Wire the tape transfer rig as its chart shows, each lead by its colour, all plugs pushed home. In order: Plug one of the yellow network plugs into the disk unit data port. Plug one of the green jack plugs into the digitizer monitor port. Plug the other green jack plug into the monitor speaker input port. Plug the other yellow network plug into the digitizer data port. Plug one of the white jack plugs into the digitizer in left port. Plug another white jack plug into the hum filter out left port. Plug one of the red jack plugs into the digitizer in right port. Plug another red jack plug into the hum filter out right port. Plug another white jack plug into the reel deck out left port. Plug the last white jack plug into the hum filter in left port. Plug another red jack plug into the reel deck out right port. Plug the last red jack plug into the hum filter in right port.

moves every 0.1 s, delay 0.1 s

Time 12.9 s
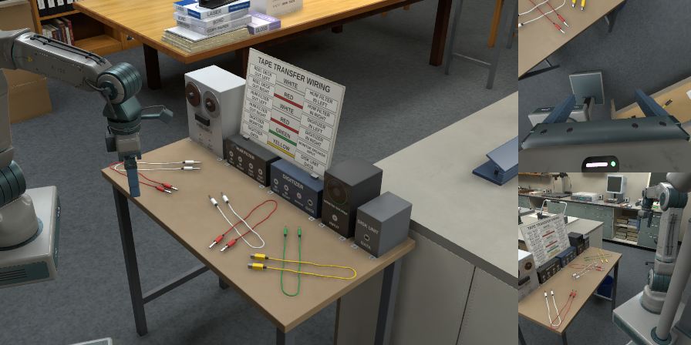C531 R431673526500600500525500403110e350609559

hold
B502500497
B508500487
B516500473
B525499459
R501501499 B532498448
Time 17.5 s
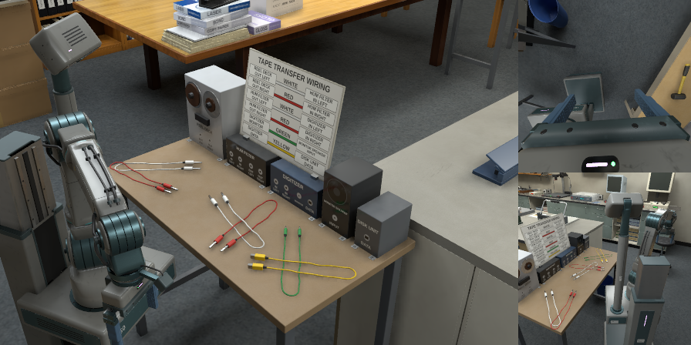C531 R440716458500600500459500409110e398649534

R500521500e500522501
R500522500e500522500
R499521500e499522500
R499522500e499522500
R500521500e500522500
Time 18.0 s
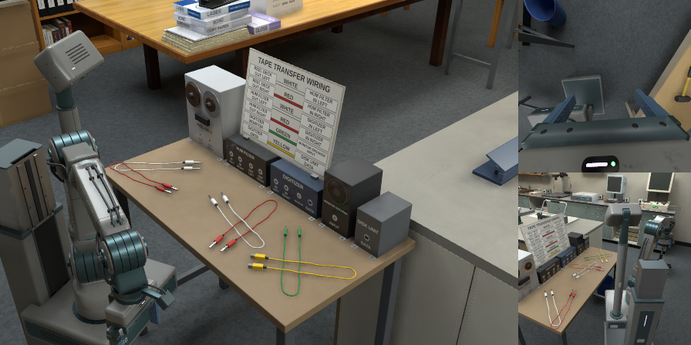C531 R440727458500600500459500409110e398661534

R501518500e500522501
R501513500e500519501
R500507500e500511501
R500503500
hold
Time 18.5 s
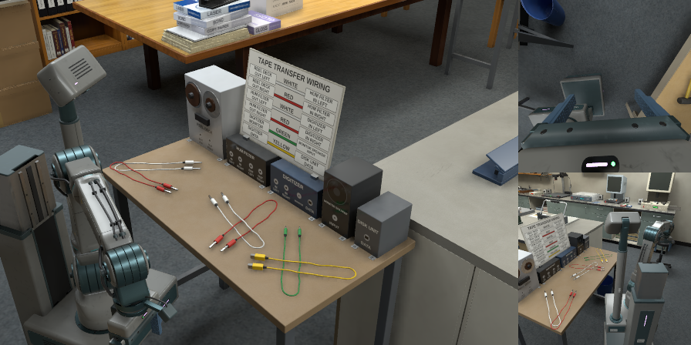C531 R440734458500600500459500409110e398670534

hold
hold
R502501504500497500500
R505501509500493499500
R511502520499483498500
R517504531499473498460
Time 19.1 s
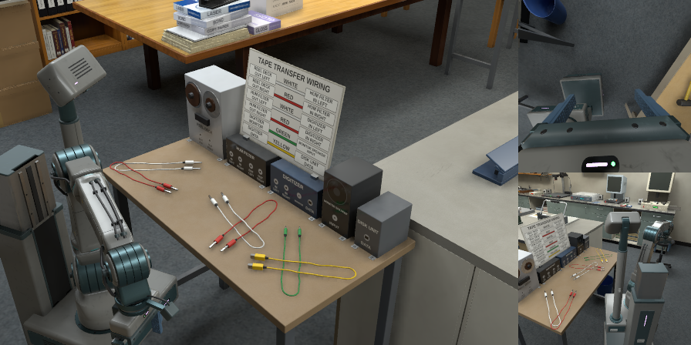C531 R441735460500600500463500407110e398670536

R523506541500466497460
R526506544500463496460
R526506545500461496460
R526506546501461496462
R525506546502461497500
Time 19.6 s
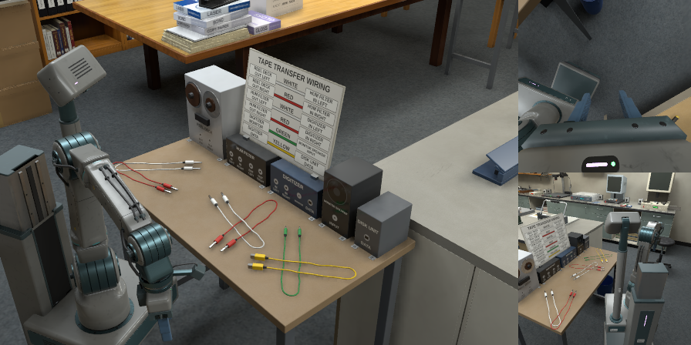C531 R452737480506600501521499402037e395668547

R525506546502461497500
R526506546503461497500
R526506546503462497500
R526507546503462498500
R525506546504461498500
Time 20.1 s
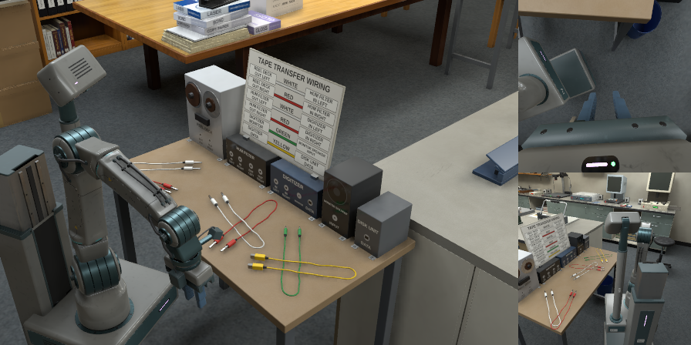C531 R465740503507599510579500438030e394668553

R525506545504461499500
R525506545504461499500
R526507546504461499500
R526507546505462500500
R525506546504462501500
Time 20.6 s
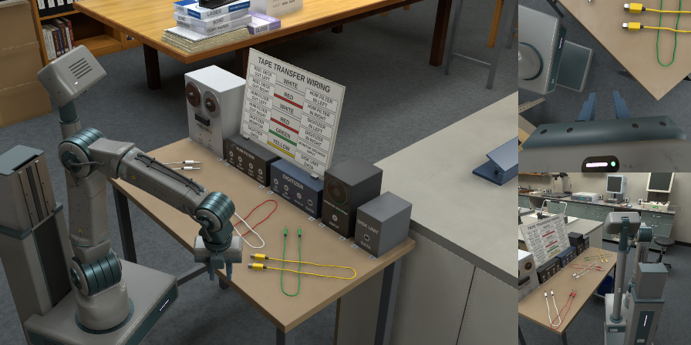C531 R478744527499598518600500504030e400668549

R525506546504462501500
R525506545504461501500e532510480
R525507545504461501500e537513479
R525507545503462502500
R524508545502462502500
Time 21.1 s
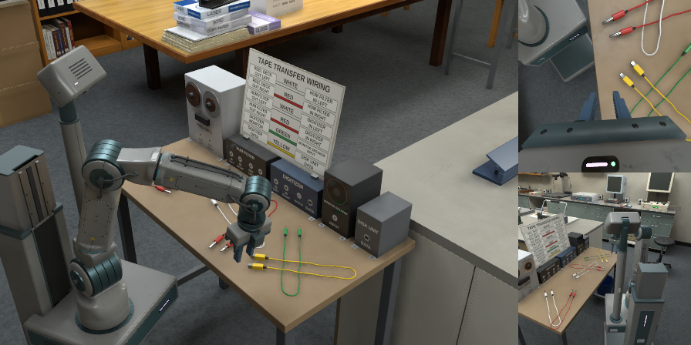C531 R491747551483597519574500568030e415673540

R523514542502464503500
R520520537502469503500
R515526526501478502500
R508527514501488500500
R503520505501495500500
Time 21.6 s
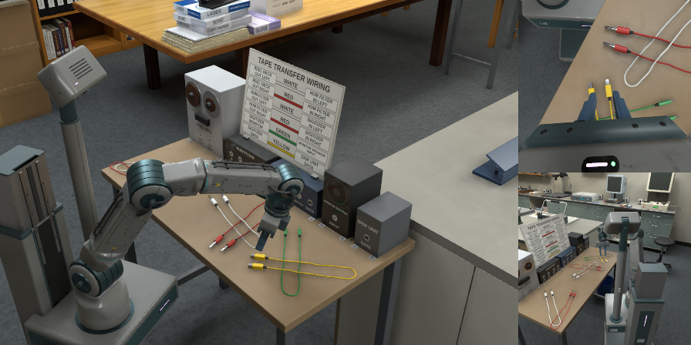C531 R502755571469595507524501597030e438683537

R500512501500499500500
hold
R499501500
hold
hold
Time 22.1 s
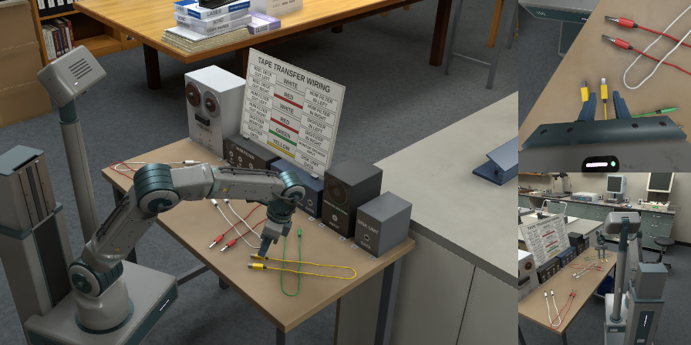C531 R502761572469595506520500598030e441685536

R500501500501500502500
R500502500501501505500
R500506500503502512500
R499509500505502518500
R499511499505502521500
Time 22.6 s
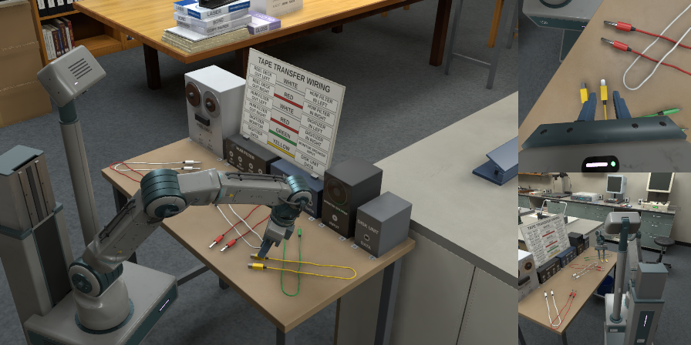C531 R502763572459591509522500598030e445688535

R498510499505502520500
R499507500503501514500
R500506500502501507500
R499503501
R499502500500500501470
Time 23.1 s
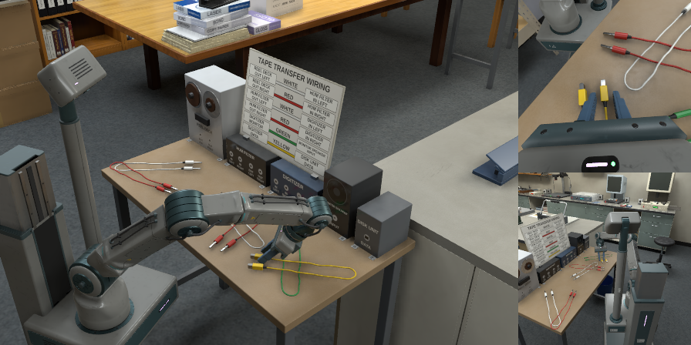C531 R502767572438577516524500597030e458701533

hold
hold
hold
R500500500
R500497500
R500491500
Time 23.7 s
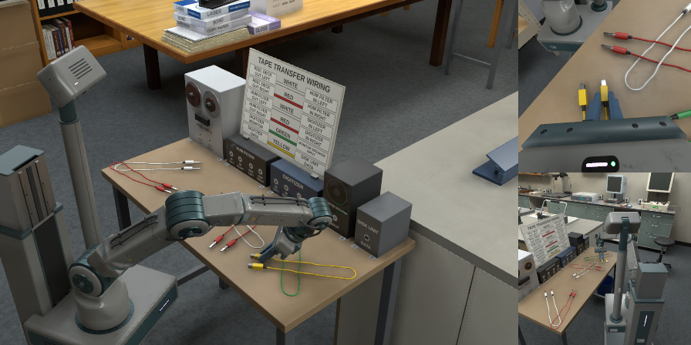C531 R502767572438577515524500597013e458701533

R500479500501501500500
R501469500501503499500
R504467500502513495500
R509472500503525491500
R515482499504539485500
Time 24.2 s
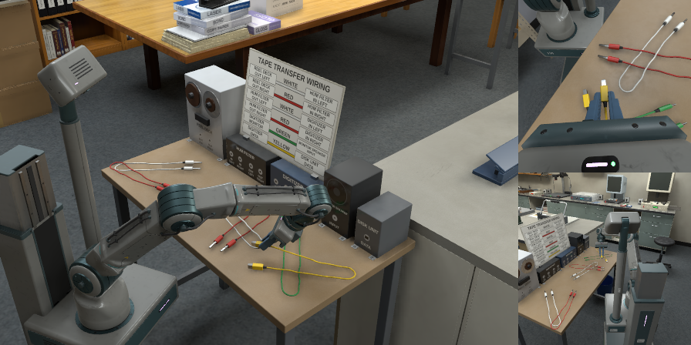C531 R503755572444579524536497593013e454697533

R521491499504550480500
R523496498502555478500
R524498496500555478500
R524498496497551479500
R523498495495547481500
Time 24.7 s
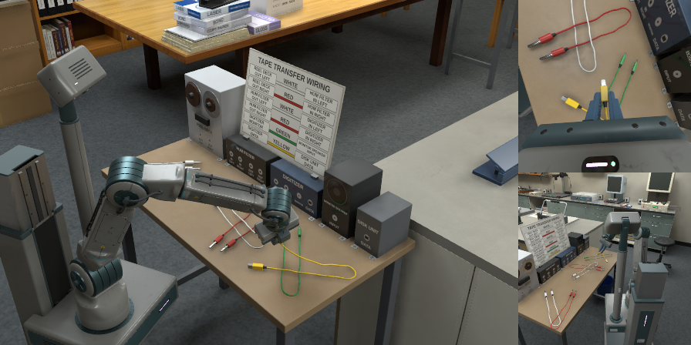C531 R514751572510586549590470533013e427678532

R520499496494541484500
R517500496494534487500
R515499497493528489500
R514499497494524490500
R512499499494521491500
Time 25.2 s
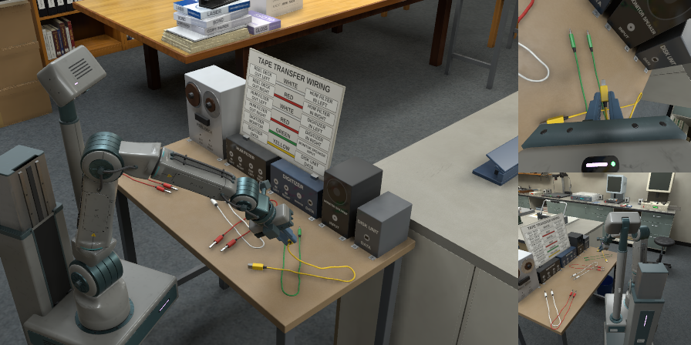C531 R523750569555581519583448480013e410670548

R511500499495519492500
R511499499495517493500
R510499498495516493500
R511499498495515493500
R512499498494515492500
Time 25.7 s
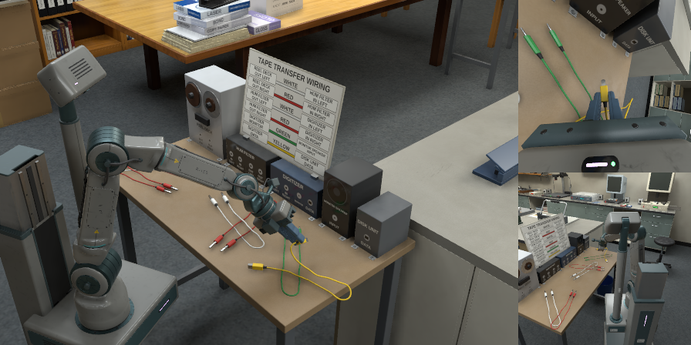C531 R529750568568573493566435462013e411670555

R513499497493515491500
R514498497493515490500
R516498497491515490500
R519498497489514489500
R521498497487511489500
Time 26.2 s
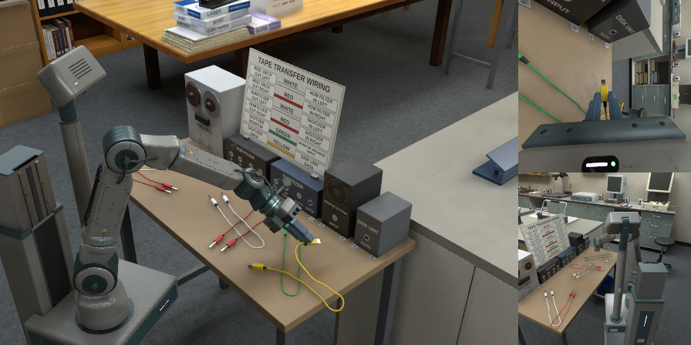C531 R536749567573559466543421457013e419673561

R522497496486508490500
R522497496485503491500
R522497497484498491500
R522498497484492492500
R522499498485487493500
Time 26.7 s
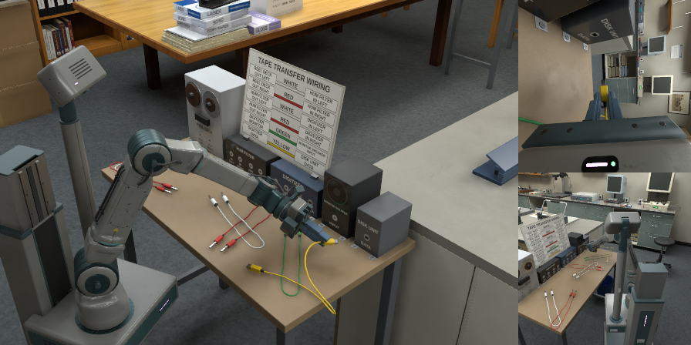C531 R548748566579534449526406477013e433679568

R524501499486482492500
R526504501487478492500
R526510504490477493500
R524513507492479494500
R518512508495486496500
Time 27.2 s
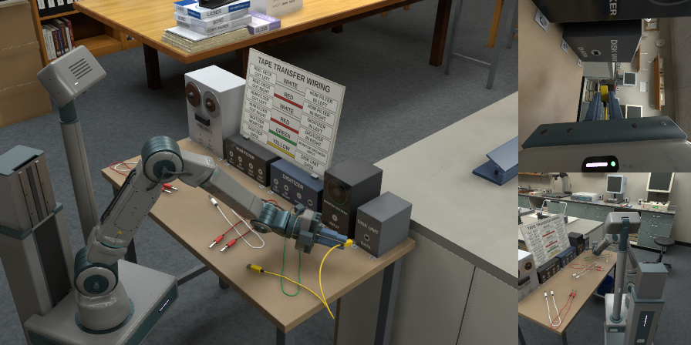C531 R561750566595513473515401505013e440683567

R512509507498493498500
R508503506
R506501504
R504500503
hold
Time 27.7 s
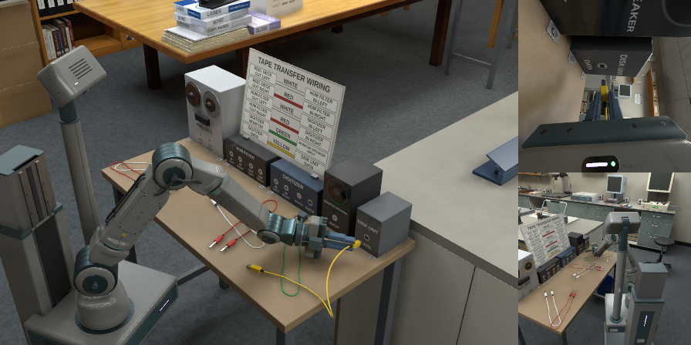C531 R566753570598510482512401510013e446687565

hold
R500500500
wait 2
R500500501
R500500502
R501501504499499499500
R501501505
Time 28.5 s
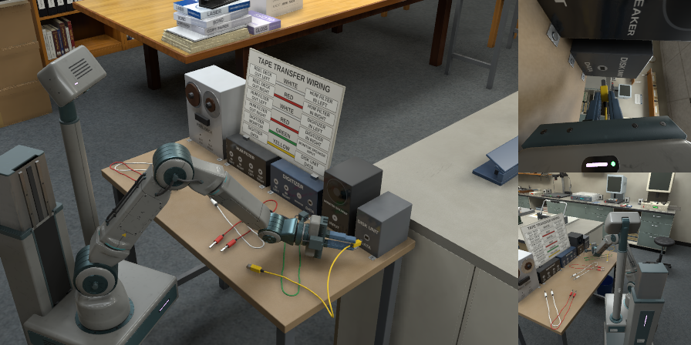C531 R567753571598510482512401510013e447688566

R502501505
R502501505
R502501504499499500500
R502501504
R502501504
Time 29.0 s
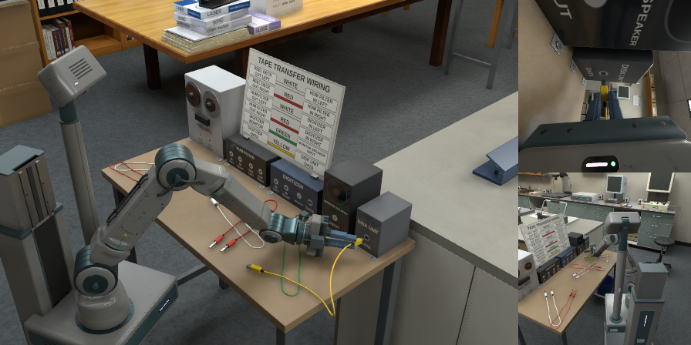C531 R568754573598509483511401512013e448689566

R503501505500500499500
R504500504501500498500
R504501503504500498500
R504501502504500497500
R505501502
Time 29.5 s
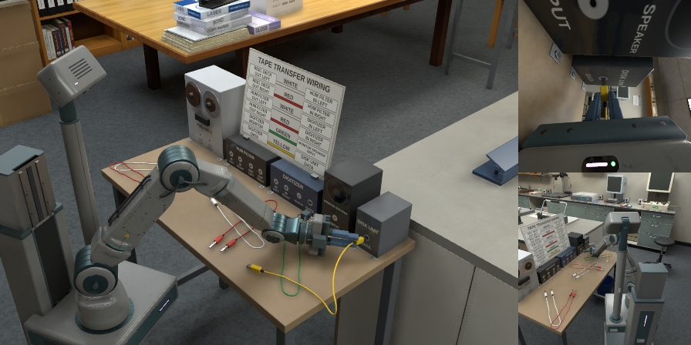C531 R569755575598507484508401508013e450690567

R505501503
R504500503500500499500
R503500503501500498500
R504501504502499498500
R505501505502499498500
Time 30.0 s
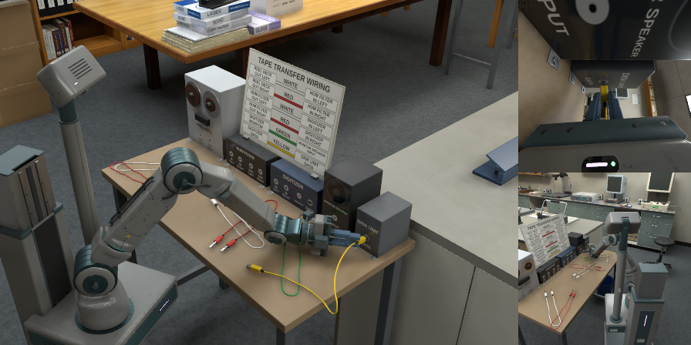C531 R571755576598505483506400507013e452692568

R505501505502500497500
R505501505503500497500
R505501506504500497500
R505501505504500498500
R504501505504500499500
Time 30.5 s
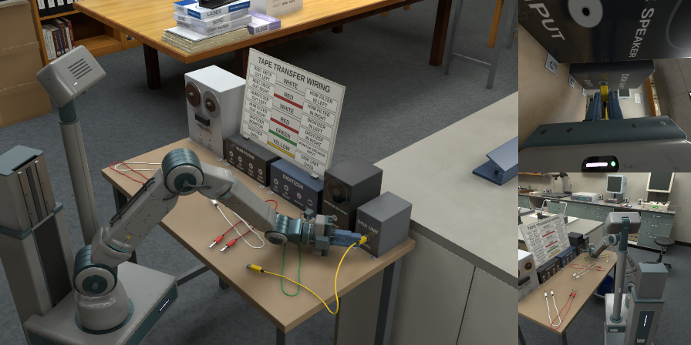C531 R571755576599505484505400502013e453693567

R503501504504500499500
R502500503504499500500
R501500502
hold
R501500502501499500500
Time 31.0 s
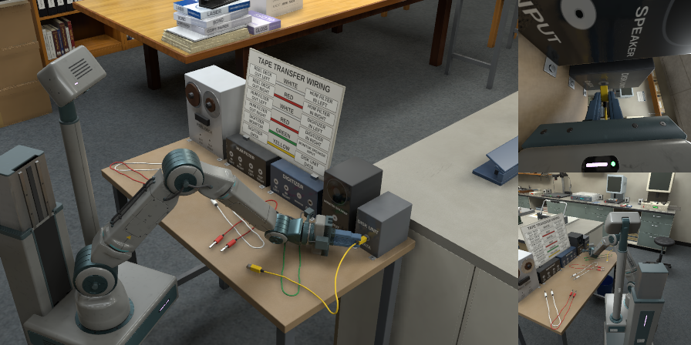C531 R571755576598505483505400497013e453693567

hold
hold
R500500500500500500500
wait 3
R500500501500500500519
hold
hold
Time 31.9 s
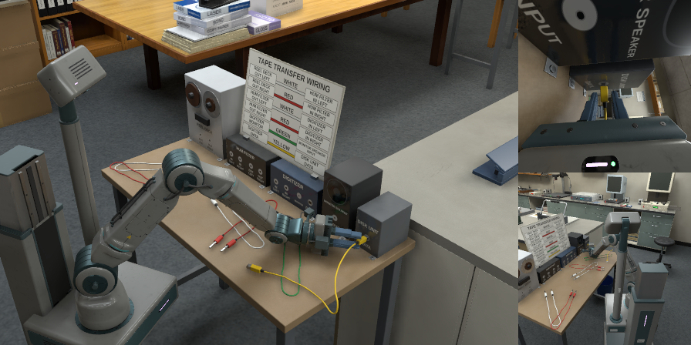C531 R571755577598505483505400498032e453693567

hold
R500500499501500501500
R500500499502500503500
R498500497503502507500
R494500493504505514500
R491500490508507518500
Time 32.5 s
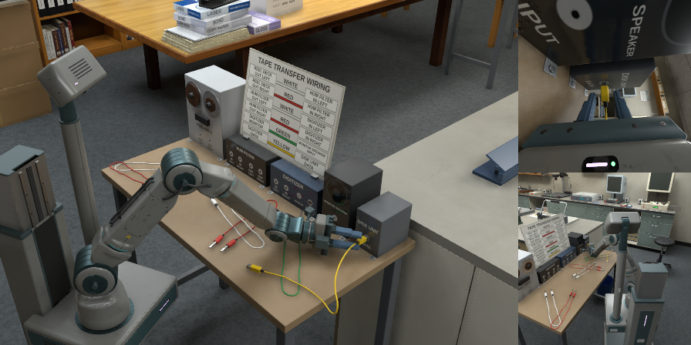C531 R571756576598511482510401495032e451692566

R489500489514508516500
R491501491515508511500
R494501494511505506500
R497500497506503503500
R498500498
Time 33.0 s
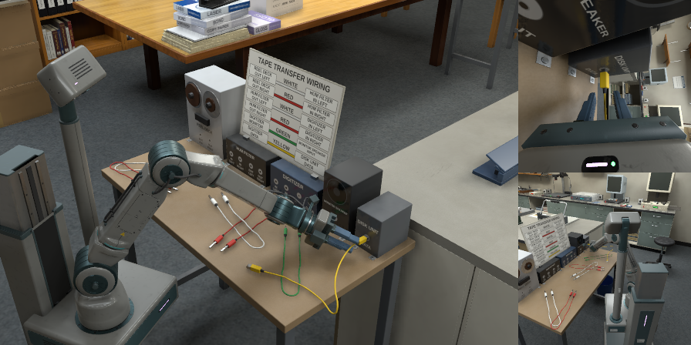C531 R567756572590536476530408475032e444686566

hold
hold
hold
R500500500501500499477
R501500500502500496500
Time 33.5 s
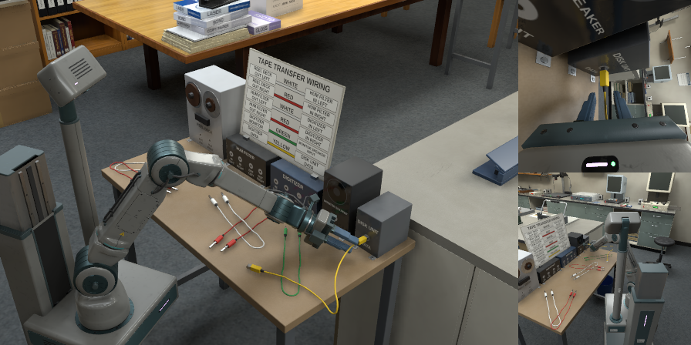C531 R567756571589538476531409472032e444686565

R501500500503500494500
R501500501
R502499502
R503499503
R504500503
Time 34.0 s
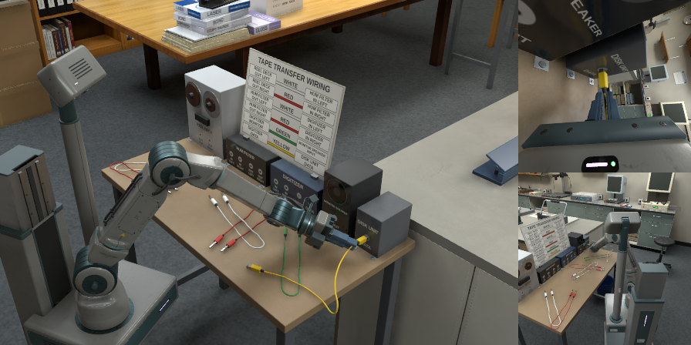C531 R567756572591534477526408469007e445686565

R504500503
R504500503
R504500503
R505500504
R506500505
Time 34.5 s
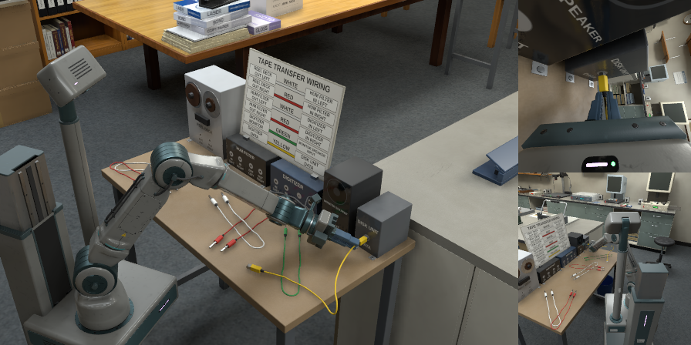C531 R569756572591534476526408469007e446687565

R507500508
hold
R506500509
R505500508
R503500506
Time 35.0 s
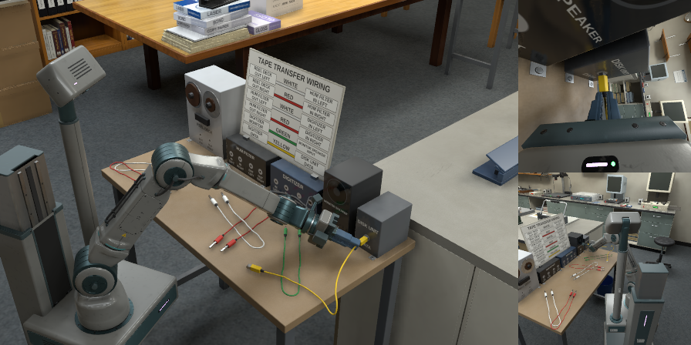C531 R569756572591534475526408469007e447688566

hold
hold
R503499505
hold
R503500504
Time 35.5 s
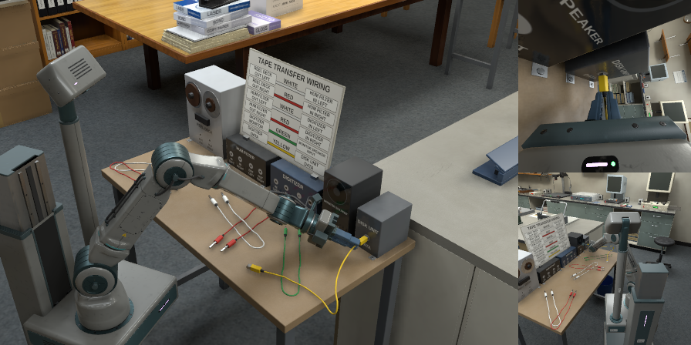C531 R569756573591534475526408469008e447688566

hold
R505500505
hold
R506500507
hold
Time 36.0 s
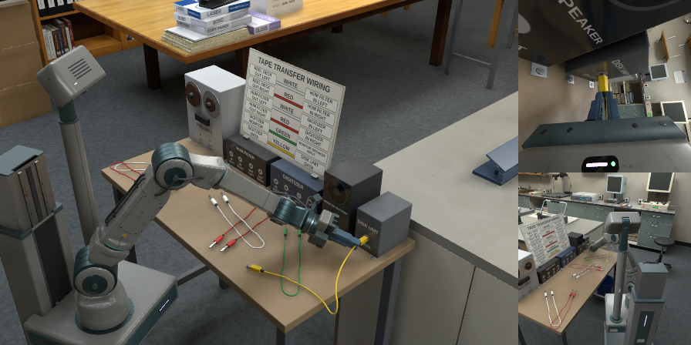C531 R569756573591534475526408469008e447688566

hold
R506499507
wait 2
R507500507
R507500508
hold
R506500508
hold
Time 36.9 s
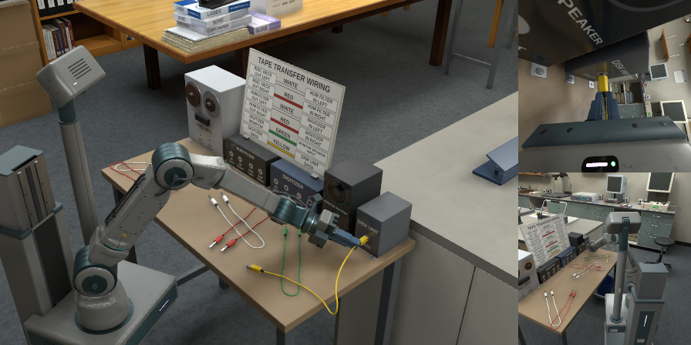C531 R569756573591534475526408469008e447688566

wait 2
R506499508
hold
R505499508
hold
R504500506
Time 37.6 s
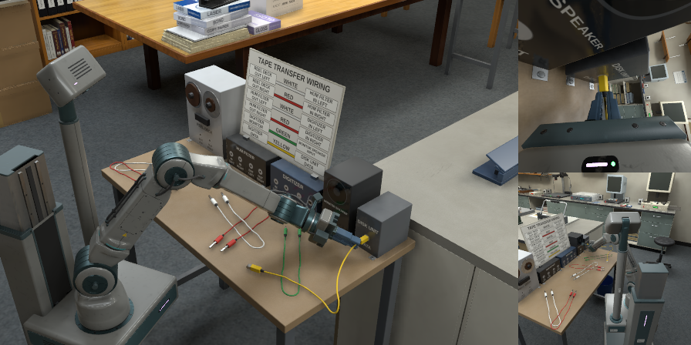C531 R570756574591534475526408469008e447688566

R504500507
R505500507
hold
R505500507
hold
R505500507
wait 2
R501498509501498500520
R494495511501499501500
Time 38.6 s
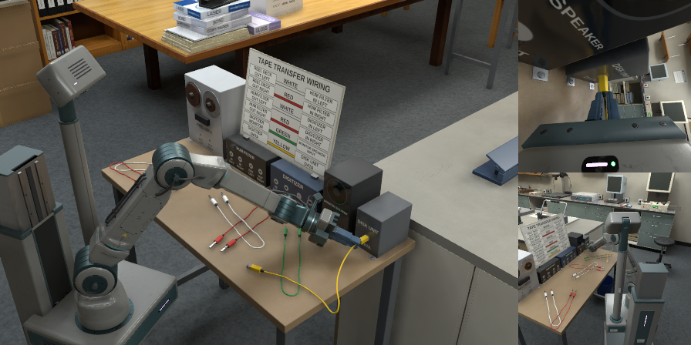C531 R570756574591534475526408469008e447688567

R479491516502500503500
R466490513503503506500
R461489513506505510500
R465493514508505514500
R469496514508503518500
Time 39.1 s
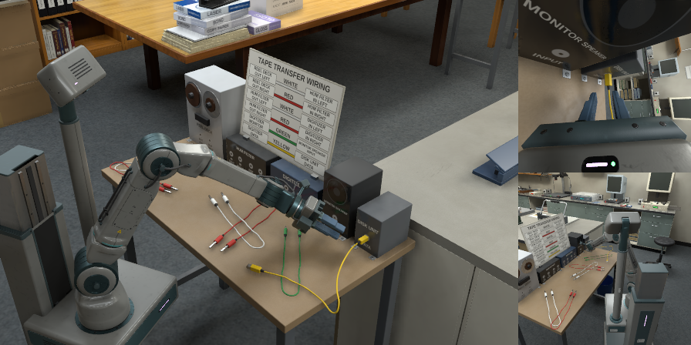C531 R556752581585545474534414462028e438682568

R473498514507500521497
R475499515506497522500
R477500515506493522500
R476500516507488522500
R476500516509485521500
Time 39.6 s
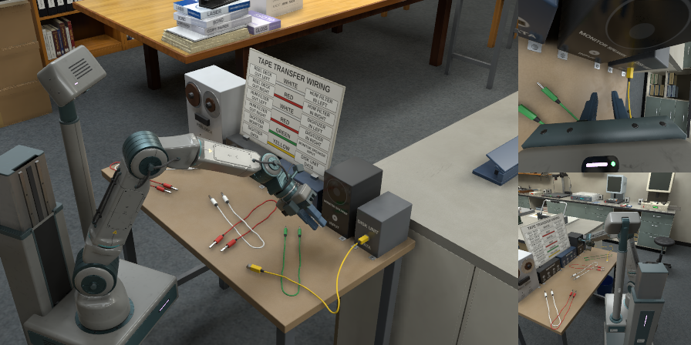C531 R543751588564575484563436457025e431678562

R475499517510482521500
R473499518512480521500
R472500518516477521500
R472501518520475521500
R474507517523476520500
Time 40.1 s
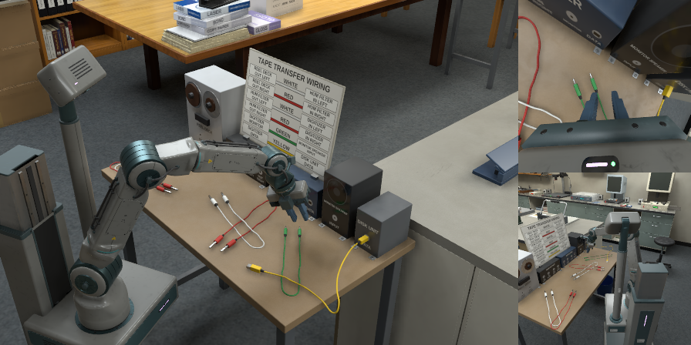C531 R529751597533593519593472475025e432678551

R477513516524480518500
R483519511518487513500
R490521506511492507500
R495518503505496503500
R499511500
